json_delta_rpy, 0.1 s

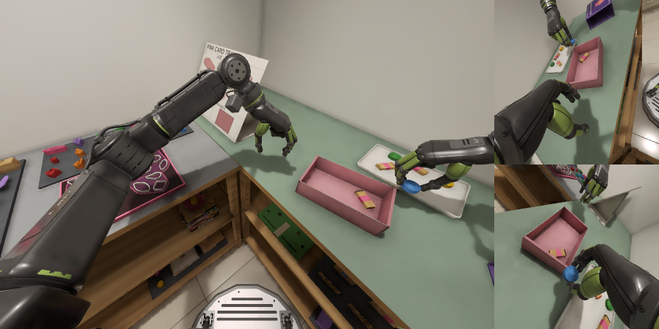R 358 -412 884, 1 -1 -100, 58 82 -1, 28, tips 15 26 124, 24 71 126, 6 67 124, -10 43 56, -22 41 51. L 472 -77 897, -2 -2 -100, 13 99 -2, 56, tips 15 -11 125, 24 -82 125, 7 -83 125, -10 -40 66, -22 -39 60. Base. Head 0 45. Camera 102 -3 1203, 71 0 -71, 0 -100 0

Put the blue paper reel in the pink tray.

{"right": {"position": {"x": -5.9, "y": 23.2, "z": 0.0}, "rotation": {"roll": 0.0, "pitch": -0.2, "yaw": -0.4}, "grip": 0.13, "index": {"index_x": -0.1, "index_y": -0.9, "index_z": -0.4}, "middle": {"middle_x": 0.0, "middle_y": -1.2, "middle_z": -0.3}}, "left": {"grip": 0.58}}
